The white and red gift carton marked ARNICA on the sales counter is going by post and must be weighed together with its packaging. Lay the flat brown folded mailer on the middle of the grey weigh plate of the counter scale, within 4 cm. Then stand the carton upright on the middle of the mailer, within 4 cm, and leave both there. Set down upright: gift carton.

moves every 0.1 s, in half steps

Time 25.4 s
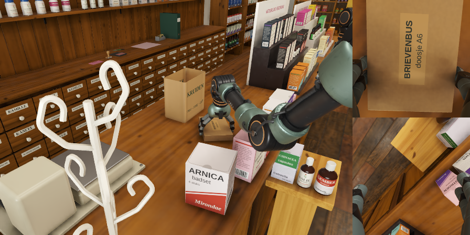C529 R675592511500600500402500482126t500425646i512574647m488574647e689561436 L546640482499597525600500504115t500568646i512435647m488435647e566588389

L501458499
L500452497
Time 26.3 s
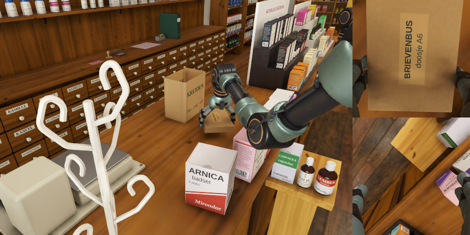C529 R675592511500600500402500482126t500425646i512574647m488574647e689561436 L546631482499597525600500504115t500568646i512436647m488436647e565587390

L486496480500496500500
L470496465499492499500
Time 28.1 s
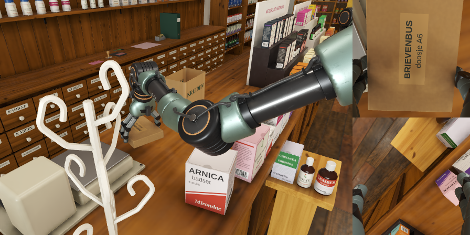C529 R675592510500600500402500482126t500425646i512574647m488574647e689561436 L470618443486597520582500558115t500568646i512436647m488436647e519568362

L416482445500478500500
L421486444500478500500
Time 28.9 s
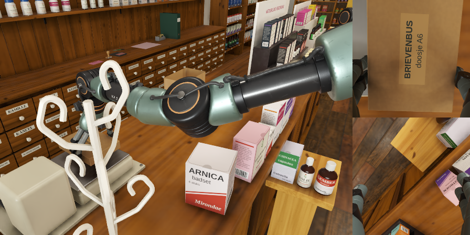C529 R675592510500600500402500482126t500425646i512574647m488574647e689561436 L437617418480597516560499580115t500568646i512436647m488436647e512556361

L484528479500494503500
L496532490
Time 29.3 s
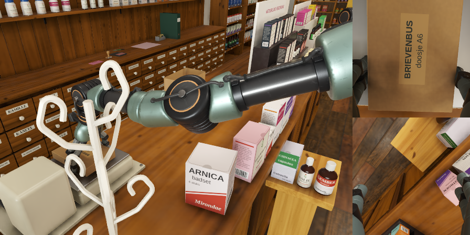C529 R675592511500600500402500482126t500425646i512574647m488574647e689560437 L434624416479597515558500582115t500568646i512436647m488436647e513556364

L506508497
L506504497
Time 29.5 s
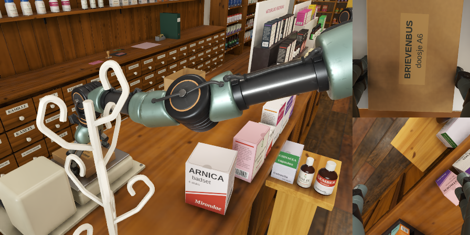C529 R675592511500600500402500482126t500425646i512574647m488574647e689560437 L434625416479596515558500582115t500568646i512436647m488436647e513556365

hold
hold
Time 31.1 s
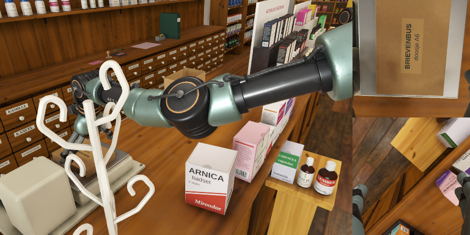C529 R675592510500600500402500482126t500425646i512574647m488574647e689561436 L435616415479597515559500581126t500586639i512416641m488416641e511555357

L541472496494516503500
L548478497493518504500
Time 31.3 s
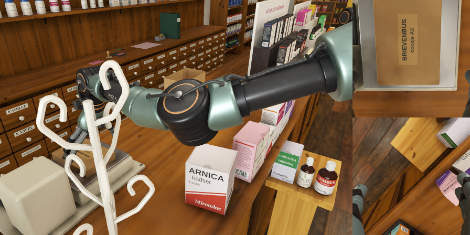C529 R675592510500600500402500482126t500425646i512574647m488574647e689560436 L439613415478597514563503577126t500586639i512416641m488416641e510554351

L555478496492520503500
L562474497490524501500
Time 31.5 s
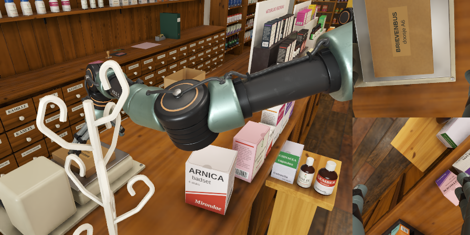C529 R675592510500600500402500482126t500425646i512574647m488574647e689560437 L445611415477597512569507572126t500586639i512415640m488415640e509551345

L571464500490528499500
L579454500487532496500
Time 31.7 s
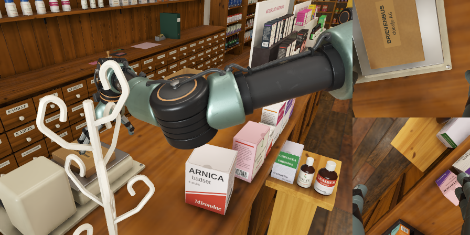C529 R675592510500600500402500482126t500425646i512574647m488574647e689560437 L450609415478597511574509567126t500586639i512415640m488415640e507546341

L581444498484532496500
L581438496484532496500
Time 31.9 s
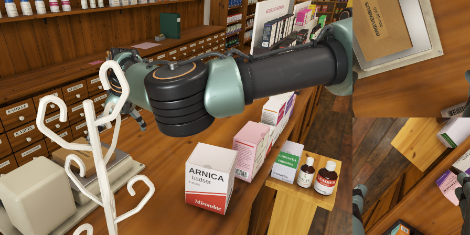C529 R675592510500600500402500482126t500425646i512574647m488574647e689560437 L459604416481598508582511556126t500586639i512415640m488415640e505538338

L581446493483532494500
L583456493482530493500e497440503
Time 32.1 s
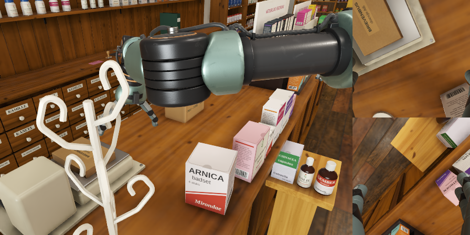C529 R675592510500600500402500482126t500425646i512574647m488574647e689560437 L470597415483598503590514542126t500586639i512415640m488415640e504528338

L583464493483530494500e499446507
L582474489483530494500e503432517
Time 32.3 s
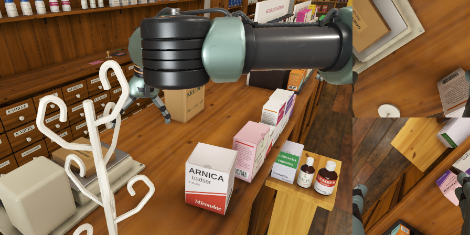C529 R675592510500600500402500482126t500425646i512574647m488574647e689560437 L479593415485599498594515530126t500586639i512415640m488415640e504522339

L582484486482530493500
L586490484482532493500
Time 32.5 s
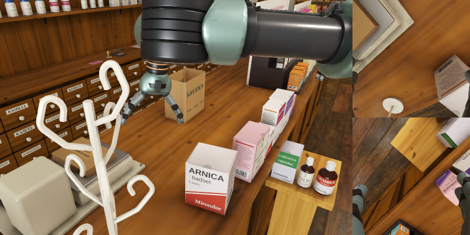C529 R675592510500600500402500482126t500425646i512574647m488574647e689560437 L488592414486599492597515518126t500586639i512415640m488415640e504513342

L588498483483530494500
L588504480482530493500
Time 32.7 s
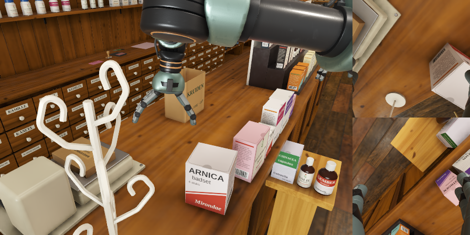C529 R675592510500600500402500482126t500425646i512574647m488574647e689560437 L497592413487598487599514505126t500586639i512415640m488415640e505506345

L586508479482532493500
L585510477482532493500
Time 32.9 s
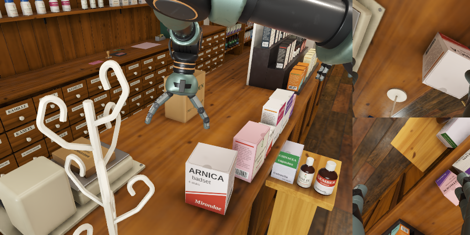C529 R675592510500600500402500482126t500425646i512574647m488574647e689560437 L507593411487598482599511492126t500586639i512415640m488415640e508498351

L586512476482530493500
L586512473483530492500
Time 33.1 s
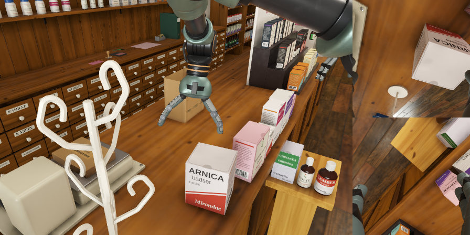C529 R675592510500600500402500482126t500425646i512574647m488574647e689560437 L516594408487596476598508480126t500586639i512415640m488415640e512491359

L582512472486528492500
L569510473487524493500
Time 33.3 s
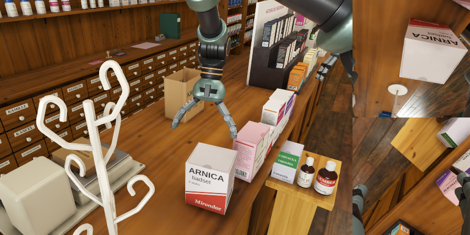C529 R675592511500600500402500482126t500425646i512574647m488574647e689560436 L525596405487595472595504469126t500586639i512415640m488415640e516485366

L551506477492518494500
L533504484496512496500
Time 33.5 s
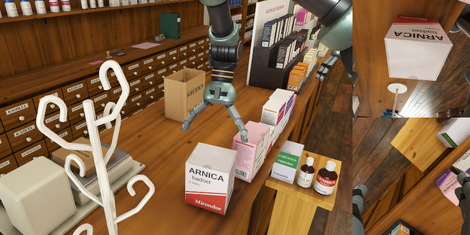C529 R675592511500600500402500482126t500425646i512574647m488574647e689561436 L531597403486594469592501462126t500586639i512415640m488415640e521481372

L516502490
hold
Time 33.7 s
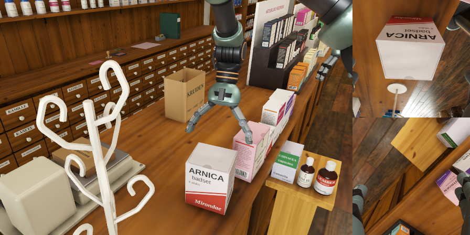C529 R675592511500600500402500482126t500425646i512574647m488574647e689561436 L533597402486594469591500459126t500586639i512415640m488415640e522480374

L499498499500500500500
hold
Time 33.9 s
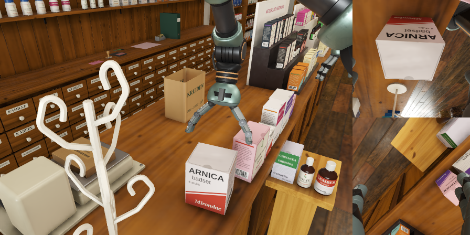C529 R675592510500600500402500482126t500425646i512574647m488574647e689561436 L533598402487594469591499460126t500586639i512415640m488415640e522480374

hold
L500508492
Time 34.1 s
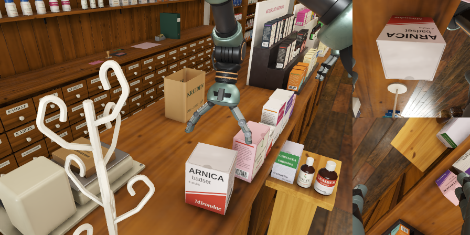C529 R675592510500600500402500482126t500425646i512574647m488574647e689561436 L532598402487594469591499459126t500586639i512415640m488415640e522480374

L496524484
L493542476
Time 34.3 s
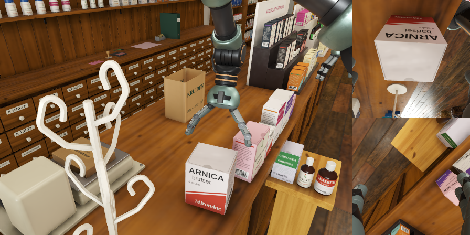C529 R675592511500600500402500482126t500425646i512574647m488574647e689561436 L532600401487594468591499459126t500586639i512415640m488415640e521483373

L490550473t500497502i500505503m500505503
L490548473t500491506i500506504m500506504
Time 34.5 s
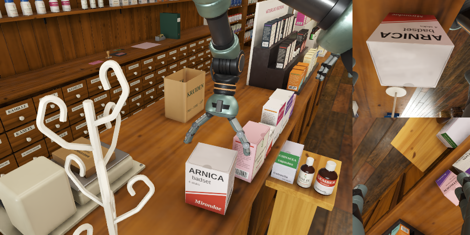C529 R675592510500600500402500482126t500425646i512574647m488574647e689561436 L531606398487594468591499459126t500585639i512416641m488416641e518487374

L491538477t500496503i500506504m500506504
L497526483t500496502i500506503m500506503
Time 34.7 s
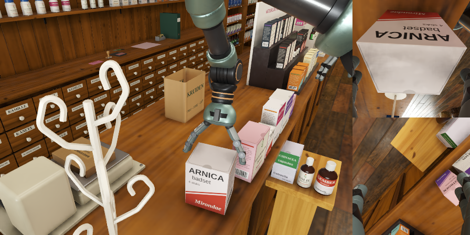C529 R675592510500600500402500482126t500425646i512574647m488574647e689561436 L530611396487594468591499460126t500580643i512420644m488420644e516491373

L500514489t500501500i500502501m500502501
L501506493t500496502i500505502m500505502
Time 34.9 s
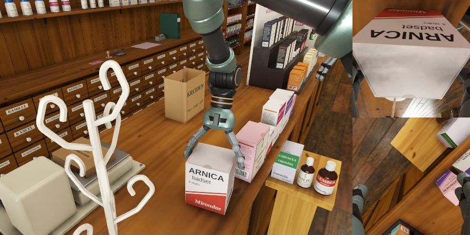C529 R675592510500600500402500482126t500425646i512574647m488574647e689561436 L529613395487594468591499459126t500579643i512423645m488423645e515493373

Lt500498501i500501501m500502501
Lt500495502i500505502m500504502
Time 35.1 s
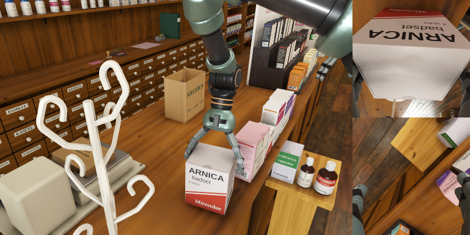C529 R675592510500600500402500482126t500425646i512574647m488574647e689561436 L529613395487594469591499459126t500578644i512424646m488424646e515493373

Lt500490504i500509504m500509504
Lt500484505i500515504m500514504
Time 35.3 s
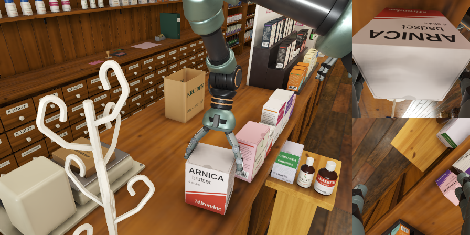C529 R675592510500600500402500482126t500425646i512574647m488574647e689561436 L529613395487594469591500459126t500576645i512426646m488426647e515493373

Lt500483505i500515505m500514504
Lt500483504i500516503m500513502
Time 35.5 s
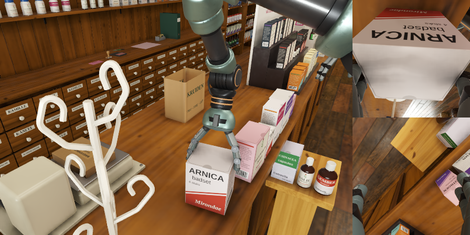C529 R675592511500600500402500482126t500425646i512574647m488574647e689561436 L529613395486594469591500459119t500568647i512431648m488433649e515493373

L503496497t500484504i500515503m500513502
L503490497
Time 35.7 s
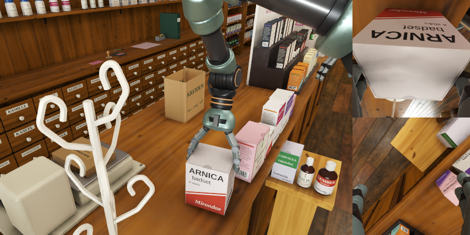C529 R675592510500600500402500482126t500425646i512574647m488574647e689561436 L529613395487594469591500459117t500567648i512432648m488434649e515493373

L503482497
L503470497
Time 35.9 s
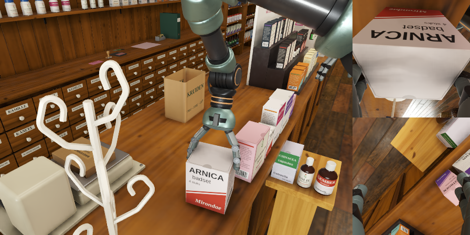C529 R675592511500600500402500482126t500425646i512574647m488574647e689561436 L529612395487594469591499459117t500567648i512433648m488434648e514493371

L503464497
L504462496
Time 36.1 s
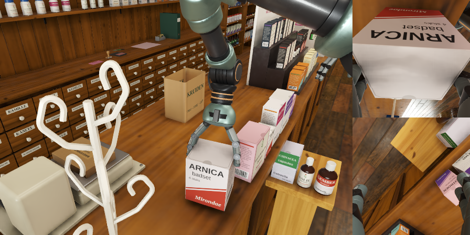C529 R675592511500600500402500482126t500425646i512574647m488574647e689561436 L529609395487594469591499460117t500567648i512433648m488434648e513493367

L503468494
L501480496
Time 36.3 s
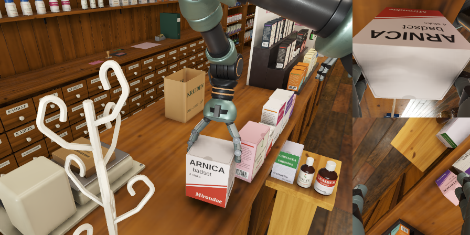C529 R675592510500600500402500482126t500425646i512574647m488574647e689561436 L529606395487594469591499459117t500567648i512433648m488434648e512493364

hold
hold
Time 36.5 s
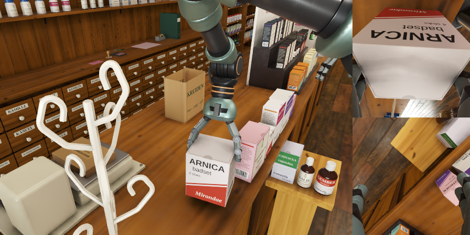C529 R675592510500600500402500482126t500425646i512574647m488574647e689560436 L529605395487594469591499459117t500567648i512433648m488434648e512493363

L496492504500504500500
L486488509500508500500
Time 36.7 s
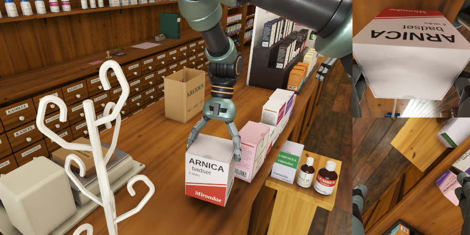C529 R675592511500600500402500482126t500425646i512574647m488574647e689560437 L529605396487594469591499458117t500567648i512433648m488434648e512493364

L473484516500514500500
L463480520499520499500
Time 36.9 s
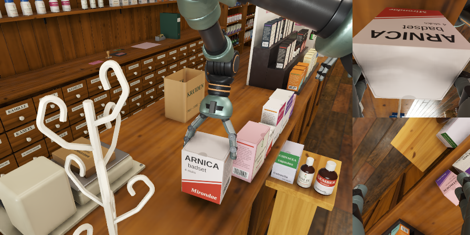C529 R675592511500600500402500482126t500425646i512574647m488574647e689561436 L526604398485594469589499454117t500567648i512433648m488434648e512493363

L455476526499522499500
L452476528499524499500
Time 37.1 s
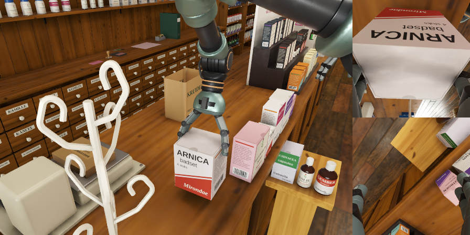C529 R675592510500600500402500482126t500425646i512574647m488574647e689561436 L522603400484594470586498448117t500567648i512433648m488434648e512492363

L451474530500524500500
L452474528499524501500
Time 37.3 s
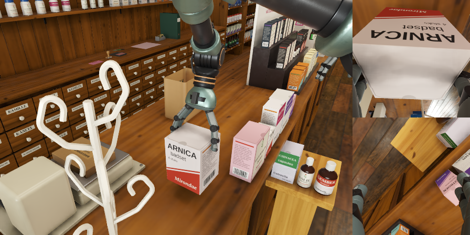C529 R675592510500600500402500482126t500425646i512574647m488574647e689561436 L516600403482594471580497441117t500567648i512433648m488434648e512491363

L452474526499524501500
L452472526500524500500
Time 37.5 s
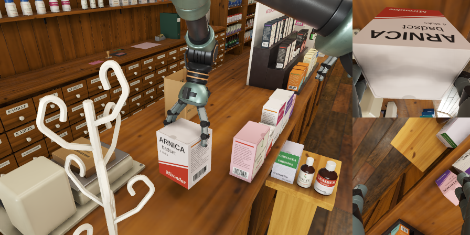C529 R675592511500600500402500482126t500425646i512574647m488574647e689561436 L510598407479594472575497434117t500567648i512433648m488434648e513490363

L451470527500524500500
L449472526500524500500
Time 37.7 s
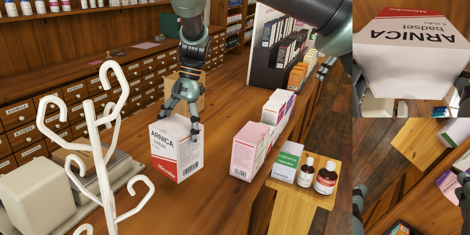C529 R675592511500600500402500482126t500425646i512574647m488574647e689561436 L503595411477594474567496425117t500567648i512433648m488434648e513490363

L451472524500524500500
L452470523500524500500
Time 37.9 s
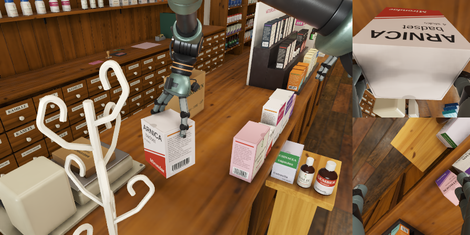C529 R675592510500600500402500482126t500425646i512574647m488574647e689561436 L498593413476594476561496421117t500567648i512433648m488434648e513490363

L451470521500524500500
L449470520500524500500
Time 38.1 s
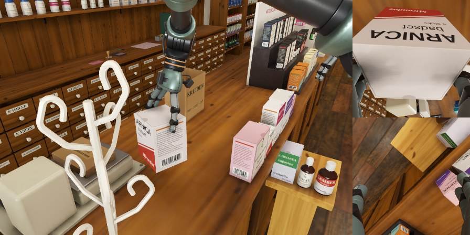C529 R675592511500600500402500482126t500425646i512574647m488574647e689561436 L491590417473594479552495415117t500567648i512433648m488434648e513489363

L452472517500524500500
L452470517499524501500
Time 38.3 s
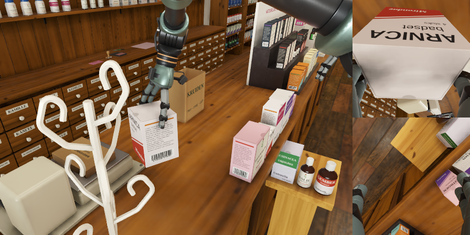C529 R675592511500600500402500482126t500425646i512574647m488574647e689561436 L485588419472594481544495410117t500567648i512433648m488434648e513490363

L453472516499522501500t500486503m500514503
L453472516500524500500
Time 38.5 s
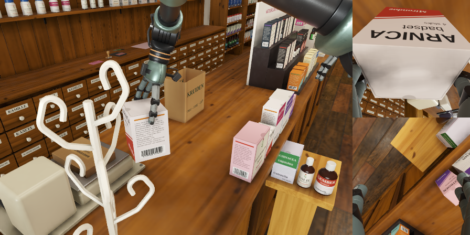C529 R675592510500600500402500482126t500425646i512574647m488574647e689561436 L479585421470594483536494407117t500567648i512433648m488434648e514489364

L453474513500524500500
L453474510501522501500
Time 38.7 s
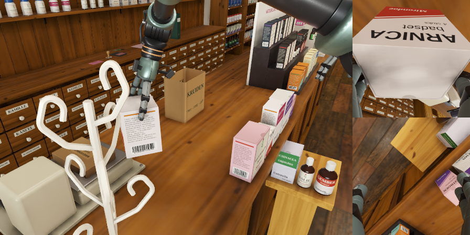C529 R675592511500600500402500482126t500425646i512574647m488574647e689561436 L473583423469594486527494404117t500567648i512433648m488434648e513490364

L456476507501522501500
L458476506500522500500
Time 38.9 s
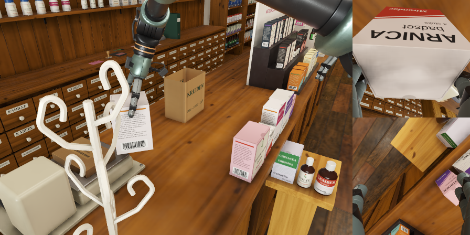C529 R675592511500600500402500482126t500425646i512574647m488574647e689561436 L468581425468594489519495402117t500567648i512433648m488434648e513490364

L459478504500522500500
L460480503500522500500
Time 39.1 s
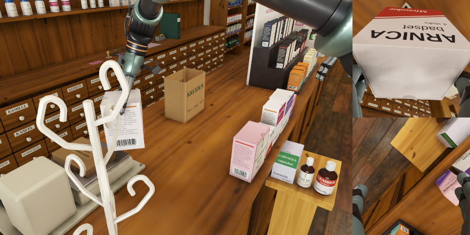C529 R675592510500600500402500482126t500425646i512574647m488574647e689561436 L463580426468594491510494401117t500567648i512433648m488434648e513491364

L462484501500522500500
L463484500500522500500
